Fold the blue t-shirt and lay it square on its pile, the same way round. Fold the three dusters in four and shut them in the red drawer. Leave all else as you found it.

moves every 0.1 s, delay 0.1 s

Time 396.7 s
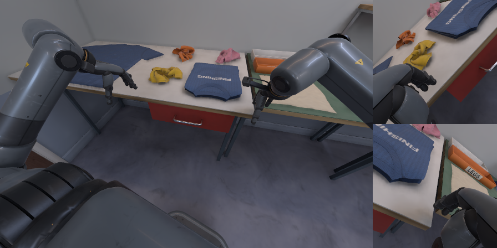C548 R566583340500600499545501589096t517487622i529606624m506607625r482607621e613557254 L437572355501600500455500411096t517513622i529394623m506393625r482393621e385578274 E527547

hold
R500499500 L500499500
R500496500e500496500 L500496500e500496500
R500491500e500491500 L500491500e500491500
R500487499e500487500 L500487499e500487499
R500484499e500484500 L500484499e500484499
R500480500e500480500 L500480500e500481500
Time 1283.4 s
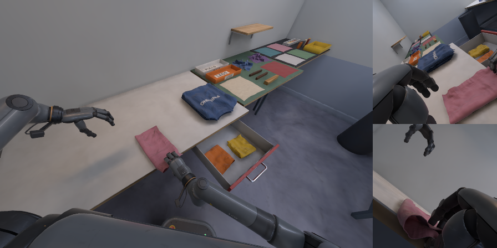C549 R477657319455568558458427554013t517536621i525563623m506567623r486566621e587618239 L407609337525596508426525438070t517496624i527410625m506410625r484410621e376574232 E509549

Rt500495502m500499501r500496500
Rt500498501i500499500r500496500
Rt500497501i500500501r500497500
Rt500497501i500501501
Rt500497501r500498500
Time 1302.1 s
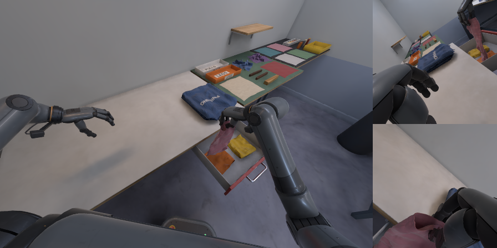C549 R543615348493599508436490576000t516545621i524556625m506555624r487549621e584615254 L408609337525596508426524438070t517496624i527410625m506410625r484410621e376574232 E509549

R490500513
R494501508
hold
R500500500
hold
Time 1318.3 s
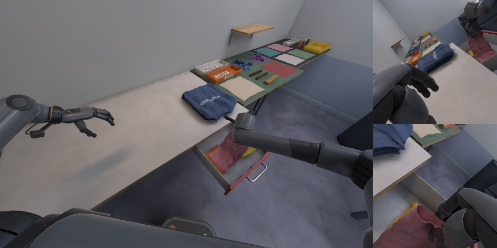C549 R577652358496600497578505563000t516546621i524555625m506555625r487549621e610571274 L407609337525596508426525438070t517496624i527410625m506410625r484410621e376574232 E509549

hold
hold
hold
hold
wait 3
R494505496503500496500
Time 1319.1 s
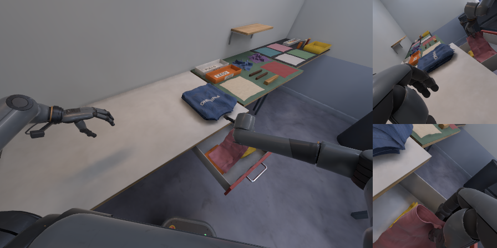C549 R577652358496600497578505563000t516546621i524555625m506555625r487549621e610571274 L407609337525596508426524438070t517496624i527410625m506410625r484410621e376574232 E509549

R488510491505500493500
R485512489506500492500
R486511489507500492500
R485511489507500492500e491510505
R485511489506500493500
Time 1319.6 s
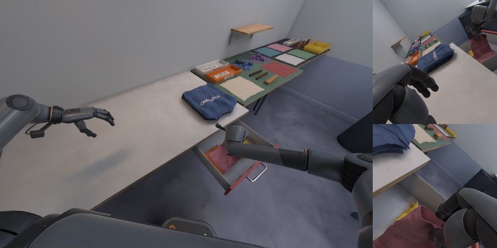C549 R571657353509599507577489563000t516545621i524555625m506555625r487549621e607576275 L408609337525596508426525438070t517496624i527410625m506410625r484410621e376574232 E509549

R485510489506500493500
R485512488505500493500
R484512488505500493500
R484514487505500494500
R484516487504500495500
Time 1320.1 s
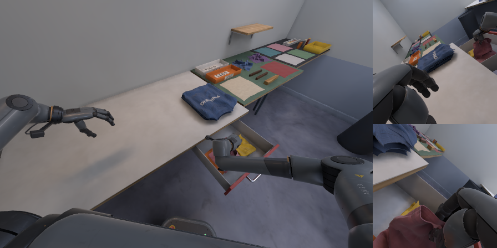C549 R563663348521596517574472561000t516545621i524555625m506555625r487549621e601583277 L407609337525596508426524438070t517496624i527410625m506410625r484410621e376574232 E509549

R485516488504501495500
R487516489
R489516491500500500500
R490516493e491507501
R492516494499500501500
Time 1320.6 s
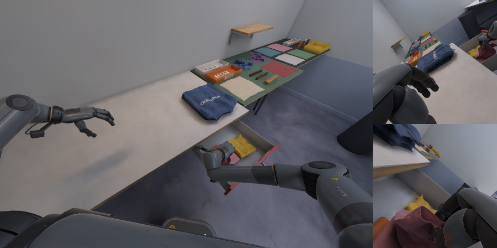C549 R555673342526594521573467559000t516545621i524555625m506555625r487549621e593592277 L408609337525596508426524438070t517496624i527410625m506410625r484410621e376574232 E509549

R495509496
hold
R500500500
hold
hold
hold
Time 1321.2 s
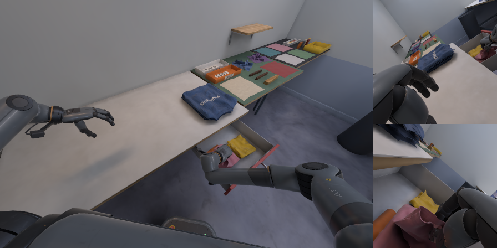C549 R554675341526595520574467559000t516545621i524555625m506555625r487549621e591594277 L407609337525596508426524438070t517496624i527410625m506410625r484410621e376574232 E509549

R499505498499500502500
R497510497497500504500
R497511497496500504500
R496510497496500504500
R497509497497500505500
R497508498497500505500
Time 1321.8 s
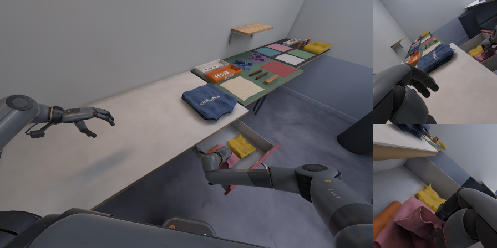C549 R552680339520597515575475561000t516545621i524555625m506555625r487549621e591595276 L407609337525596508426525438070t517496624i527410625m506410625r484410621e376574232 E509549

R498507499496500505500
R498506499496500504500
R499504499498500503500
R500501500
hold
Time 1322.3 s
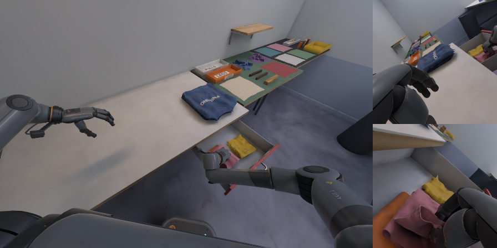C549 R551684338512599510577484562000t516545621i524555625m506555625r487549621e592596275 L407609337525596508426524438070t517496624i527410625m506410625r484410621e376574232 E509549

hold
Rt506528484
R500500500499500501500t504517491i499487494m500495496r499506500
Rt502495500i500504499m500507499r499514501
R500500500499500501500t501478503i501515500m500513500r498518501
R499500500499500502500t502474503i502517500m500516500r498518500
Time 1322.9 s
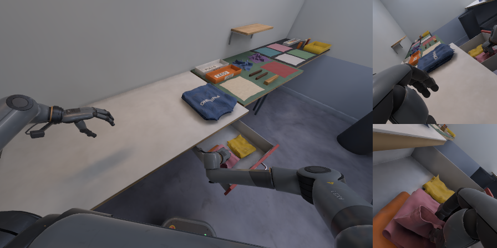C549 R551683338511599509577486562000t515545620i524557624m506558624r487555621e592595275 L408609337525596508426525438070t517496624i527410625m506410625r484410621e376574232 E509549

R499500499498500502500m500511500r499511499e502496503
Rt500492500i500505500m500504500
R499499500499500501500t500499500i500499500r500501499
R498499499498500502500t500496500i500504500m500505500r500505500
R497499498497500503500t500494500i501507500m500507500r499507500
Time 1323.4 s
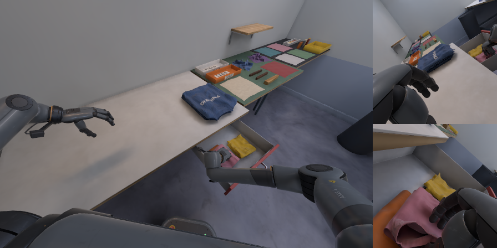C549 R550683338508599506578490562035t517521623i526572624m506572624r485572621e593594276 L408609337525596508426525438070t517496624i527410625m506410625r484410621e376573232 E509549

R496499497497500504500
R495499496497500504500i500503500
R496499496498500504500
R495498497498500504500
R495496497497500504500
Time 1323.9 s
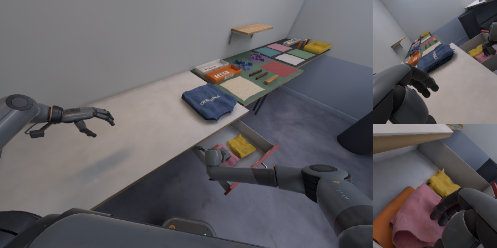C549 R548683336502600502578497563048t517515623i526579624m506579624r485579621e595593275 L408609337525596508426524438070t517496624i527410625m506410625r484410621e376574232 E509549

R496494497497499503500
R497491498497499503500
R498487499497500503500
R500477499499497501500
R503468498502494498500e515482500
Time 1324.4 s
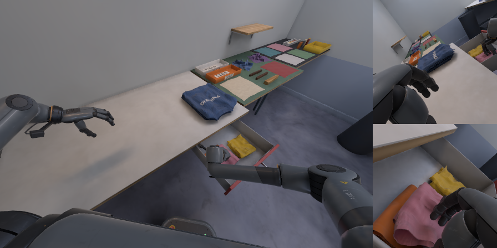C549 R546679335496600496577506563048t517515623i526579624m506579624r485579621e597591275 L408609337525596508426525438070t517496624i527410625m506410625r484410621e376574232 E509549

R506462498503493497500e517478500
R508460498503493497500t500503500i500497500m500498500r500497500e518478497
R509464498503492497500t500506500i499492500m500492500r501492500e518479495
R509470498504490497500i499490500m500490500r500495500
R510475497504488497500t500504500i500495500m500496500r500495500
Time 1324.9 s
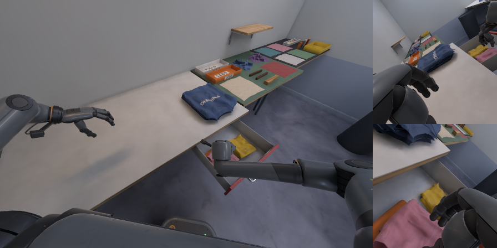C549 R549659334500600501569499573042t517518623i526576625m506576624r485576621e606581273 L407609337525596508426525438070t517496624i527410625m506410625r484410621e376574232 E509549

R512477497504488497500t500503500i500497500m500497500r500496500
R513479496503489497500t500503500
R513481495503489497500t500503500m500498500r500498500
R514485495504488497500i500498500
R515488495504489497500t500510498i499494499m500497499e514482482
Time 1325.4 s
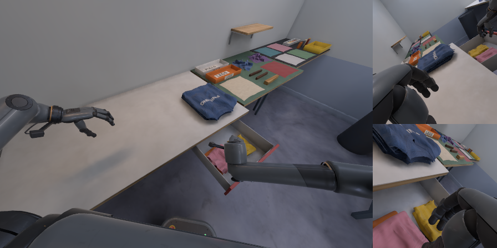C549 R556647332505600508551490585030t517523623i526569625m506569624r485569621e616570266 L407609337525596508426525438070t517496624i527410625m506410625r484410621e376574232 E509549

R510493496t500501500i500499500m500500501e508487490
R503498499500498500500t500507499i500497499m500498500
Rt500497501i500503500m500501500
Rt500497501i500503501m500501500
R500500500
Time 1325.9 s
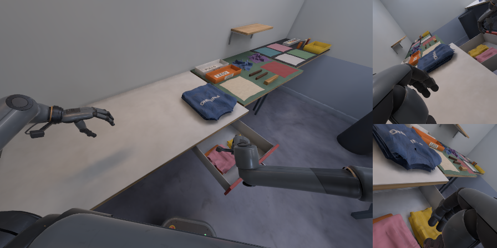C549 R560644331506599512542486590021t517529623i525565624m506567624r485569621e620565261 L407609337525596508426525438070t517496624i527410625m506410625r484410621e376574232 E509549

hold
hold
R501501500
hold
hold
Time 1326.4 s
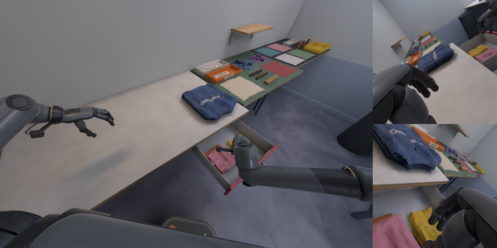C549 R560644331506599512542486590027t517525624i525569625m506569625r485569621e620565261 L407609337525596508426525438070t517496624i527410625m506410625r484410621e376574232 E509549

hold
R495501502501494501500t500498500i500502500m500502500r500502500
R489503504502488502500
R487506505502486503500t500498500
R487508504502486503500
R488509504502486503500
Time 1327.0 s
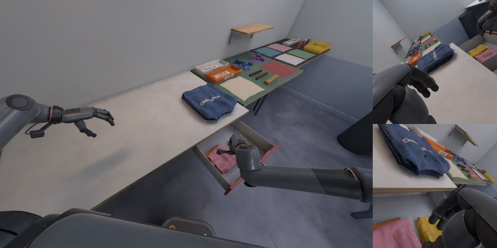C549 R556646333502599515529486594030t517524624i526571625m506570625r485571621e620565260 L408609337525596508426525438070t517496624i527410625m506410625r484410621e376574232 E509549

R488511503501486503500
R489513503501486503500
R489514503502486504500e499503500
R489515502502486504500
R490516501502486503500
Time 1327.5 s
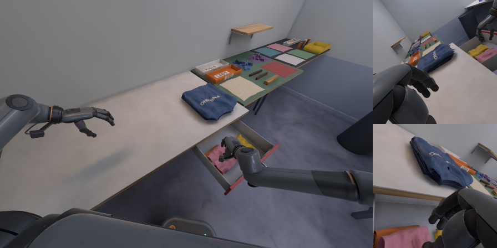C549 R549652334492598517505484599031t517523624i526571625m506571625r485571621e620567260 L408609337525596508426525438070t517496624i527410625m506410625r484410621e376574232 E509549

R490517500502486503500
R490517500502486503500
R491519499501487504500
R491521499500488505500
R491525499499488505500
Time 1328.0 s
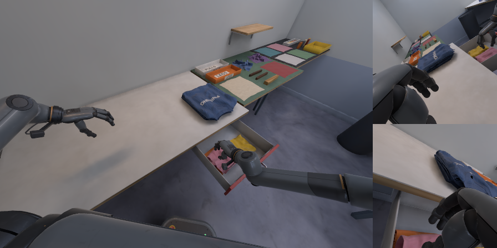C549 R543661335482597516480480596031t517523624i526571625m506571625r485571621e619573259 L407609337525596508426525438070t517496624i527410625m506410625r484410621e376574232 E509549

R491528499499487505500
R492531498499487505500
R493530497500489504500
R496519498500494502500
R499507499500498501500
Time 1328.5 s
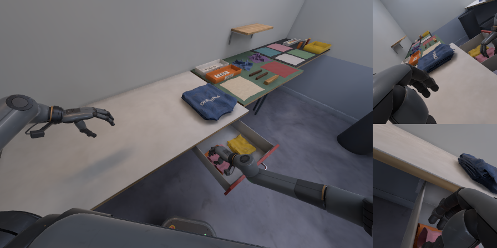C549 R538678333470595509459479589031t517523624i526571625m506571625r485571621e612592251 L407609337525596508426524438070t517496624i527410625m506410625r484410621e376574232 E509549

hold
hold
hold
hold
R500506500
R500513501
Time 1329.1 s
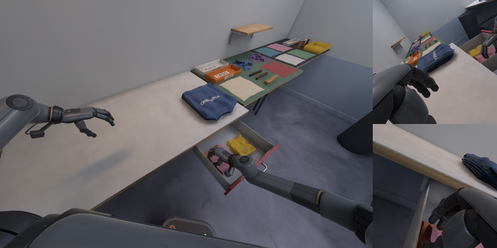C549 R538679333470595509459479589031t517523624i526571625m506571625r485571621e611594250 L407609337525596508426524438070t517496624i527410625m506410625r484410621e376574232 E509549

R500516500
R500514500
R500512500
R500511500
R500510500
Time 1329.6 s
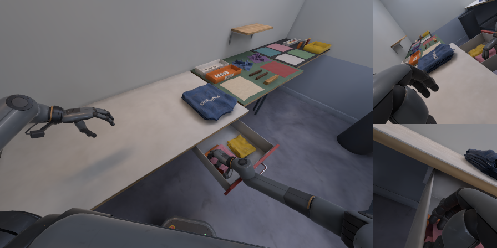C549 R537686333470595508459479589031t517523624i526571625m506571625r485571621e607600248 L407609337525596508426524438070t517496624i527410625m506410625r484410621e376574232 E509549

R500509500
R501508500
R500507500
hold
R500504499
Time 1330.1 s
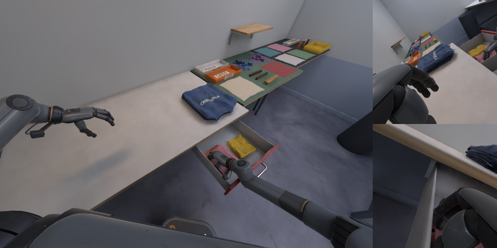C549 R538690334470595509459478589031t517523624i526571625m506571625r485571621e604605246 L408609337525596508426525438070t517496624i527410625m506410625r484410621e376574232 E509549

hold
hold
R498493499497500500500
R498482500496500499500
R500473504497500498500
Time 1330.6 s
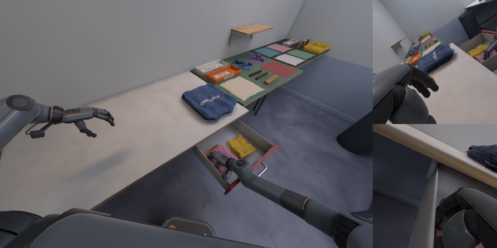C549 R537687333470595507459480589031t517523624i526571625m506571625r485571621e605603247 L407609337525596508426525438070t517496624i527410625m506410625r484410621e376574232 E509549

R499476500497500499500
R500484499
hold
R501500500
L501500501
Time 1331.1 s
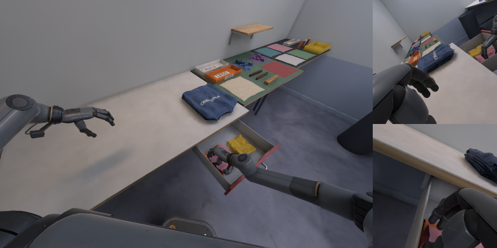C549 R538680334471596504459484590031t517523624i526571625m506571625r485571621e612589257 L408609337525596508426525438070t517496624i527410625m506410625r484410621e376574232 E509549

R500501500499500499500
R497504499498499496500e498486521
R495508500498499493500 L499500499
R496511501497500491500
R498511500496500491500
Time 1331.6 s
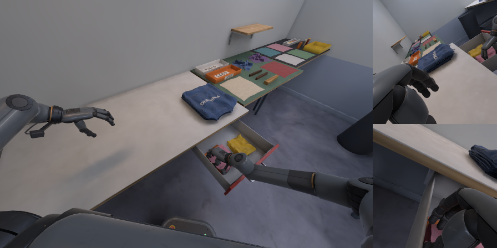C549 R537682333478598501457489590031t517523624i526571625m506571625r485571621e611585264 L407609337525596508426524438070t517496624i527410625m506410625r484410621e376574232 E509549

R499510500498500494500
R500510500
R501511499
R501510500 L501500500
R500510500
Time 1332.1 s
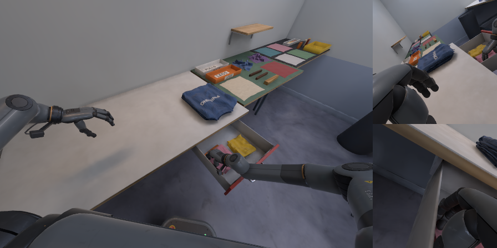C549 R537688333485599499457494590031t517523624i526571625m506571625r485571621e607582272 L407609337525596508426525438070t517496624i527410625m506410625r484410621e376574232 E509549

R500509500
hold
hold
R500500500
hold
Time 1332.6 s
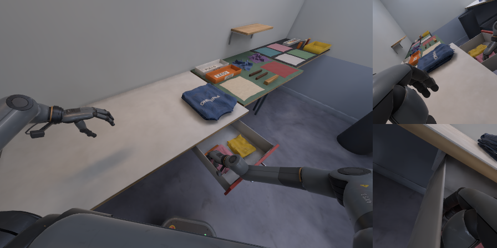C549 R537691333485599499457494590031t517523624i526571625m506571625r485571621e606586270 L407609337525596508426525438070t517496624i527410625m506410625r484410621e376574232 E509549

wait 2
R500501500
R500503500
R500503500
R500503499
hold
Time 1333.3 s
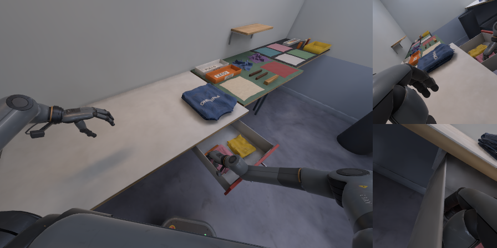C549 R537692333485599499457494590031t517523624i526571625m506570624r485571621e605587270 L408609337525596508426525438070t517496624i527410625m506410625r484410621e376574232 E509549

hold
R499502499501500501500
R500503499503500502500t500498500i500502500m500503501r500502500
R502502498502499501500t500497500m500504501r500503500
R503502498t500498500
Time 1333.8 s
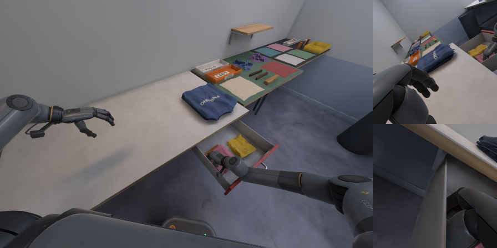C549 R537692333484599502456491590033t517522624i526572625m506571624r485572621e606589267 L408609337525596508426525438070t517496624i527410625m506410625r484410621e376574232 E509549

R503502498499499500500t500496500i500504500m500506501r500505500
R503502498t500498500i500502500r500503500
R503502498499499500500t500495500i500505499m500508500r499507500
R503502498t500498500i500501499m500505500r500504500
R504502498499499499500t500494500i501505500m500509500r499508500
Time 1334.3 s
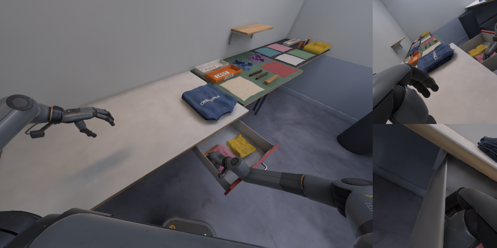C549 R538692332484599502455491589043t517518624i526576625m506578624r485578621e607590265 L408609337525596508426525438070t517496624i527410625m506410625r484410621e376574232 E509549

R503502498498499499500t500497500i500503500m500505500r500504500
R503502498t500493500i501506500m500508500r499508500
R503501498499499500500t500496500i500503500m500504500r500504500
R503501498t500492500i501506500m500508500r499508500
R503502498499499500500t500495500i500503500m500504501r500504500
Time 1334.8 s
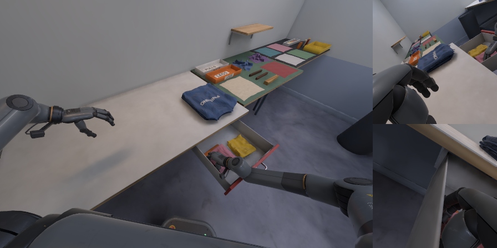C549 R539692331485599500453493588057t517511624i527582625m506587624r484586621e608589265 L408609337525596508426525438070t517496624i527410625m506410625r484410621e376574232 E509549

R503502498t500493500i501506500m500507501r499507500
R502502498499499499500i500503500m500504501r500504500
R502502497499498499500t500494500i500505500m500507500r499506500
R503502498
R502502499t500498500m500503500
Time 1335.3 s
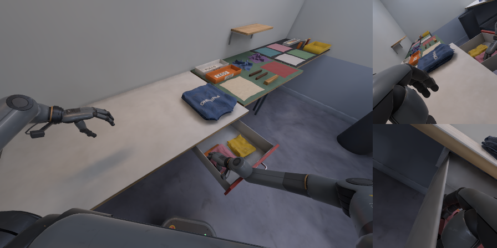C549 R540692330486599499451494587074t517502624i528590625m506596624r483595621e608589264 L408609337525596508426525438070t517496624i527410625m506410625r484410621e376574232 E509549

R501502499498500500500i500501500r500501500
Rm500499501r500499500
R501501500499500500500m500497501
Rm500496501r500498501
Rm500496500r500497501
Rm500496500
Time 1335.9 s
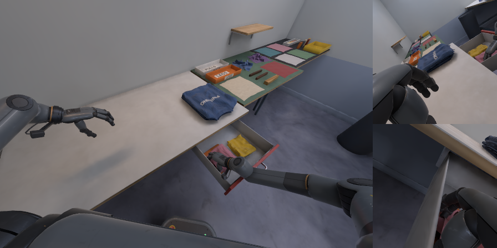C549 R541692330485599499451494587075t517502624i528591625m506595625r483594621e608588264 L408609337525596508426525438070t517496624i527410625m506410625r484410621e376574232 E509549

Rm500496500r500497500
Rm500496500
Rm500496500r500498500
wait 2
Rm500497501r500499500
R500498499
R500490499
R500482500
R500477500m500501500
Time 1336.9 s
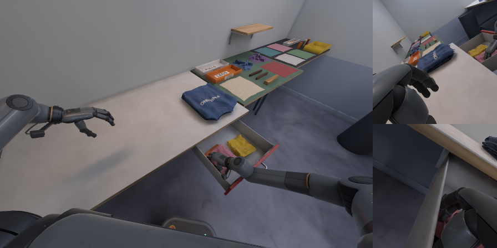C549 R541690329486599498451494587072t517502624i528591625m506589625r483591621e609586266 L407609337525596508426525438070t517496624i527410625m506410625r484410621e376574232 E509549

R502475500500500500500t500505500i499494500m500495499r500495500e508473508
R504472500501501501500t500511500i499489500r501489500e510473503
R508469499502502501500t500511500i500495500m500495500r500495500e512473498
R512468498502502501500t500504500i500495500m500495500r500495500e514473492
R516466497502502501500t500503500e515473487
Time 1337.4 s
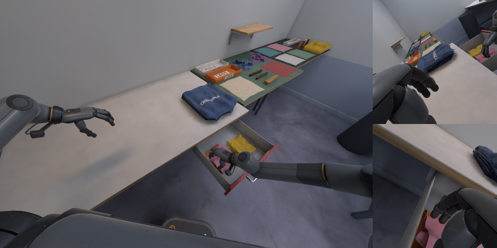C549 R543676329485599500452493588057t517511624i527583625m506584624r484583621e614572268 L408609337525596508426524438070t517496624i527410625m506410625r484410621e376574232 E509549

R518466497502501501500t500507500i500494500e516474482
R521466496503502501500t500501500i500498500m500498500r500498500e515475479
R524466495504502500500t500504500i499494500m500493500r501493500e515474474
R529465494505503498500t500508500m500488500r501488500e514476469
R533466493506503498500t500510500i500495500m500493500r500495500e513478463
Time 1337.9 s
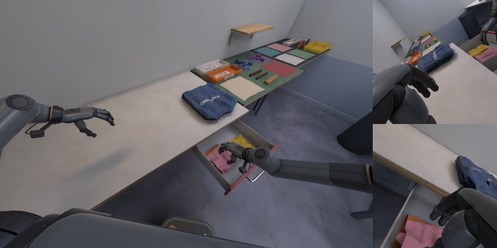C549 R555655328484598507456486589044t517516624i526576625m506576625r485576621e624555254 L408609337525596508426525438070t517496624i527410625m506410625r484410621e376574232 E509549

R528474493505502498500t500504500i500495500m500495500r500495500e509483468
R514488497t500503500i500495500e505492483
R503498500t501511497i499493499m500496499
Rt500502500i500498500m500499500
hold
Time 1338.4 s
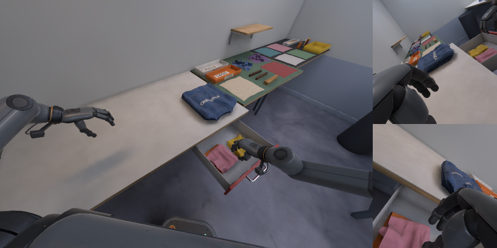C549 R564647326487598513458482589022t517529623i525567624m506568624r485569621e627550245 L407609337525596508426525438070t517496624i527410625m506410625r484410621e376574232 E509549

hold
R483507506499500501500t500501500i500498500m500498500r500497500
R467515513497499502500t500505499m500499500
R462519516496499502500t500502500m500498500
R465519514497499502500t500505499i500497499
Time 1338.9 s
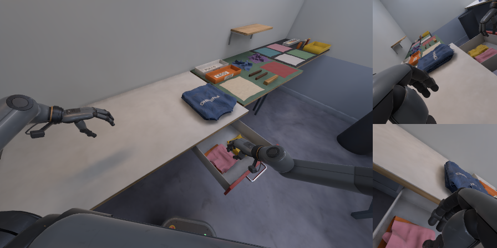C549 R557650329485598511458484589023t517528623i525566625m506567624r486567621e624553254 L407609337525596508426525438070t517496624i527410625m506410625r484410621e376574232 E509549

R469520511498499503500t500499500i500500501e485516530
R474520508497499503500i500501500e485518525
R479521506497499502500
R482522504497499502500
R486524502498499502500
